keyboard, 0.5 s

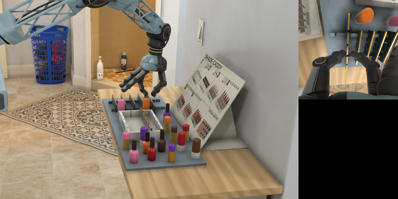R 27 660 1909, -10 99 -2, -97 -10 -20, 12, tips 0 -19 175, 30 125 157, 0 17 178, -30 124 157. Camera 738, 1 34 94, 100 -4 0

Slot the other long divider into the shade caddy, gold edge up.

> d1 f17 x12 thumb 0 6 0 middle 0 -7 0
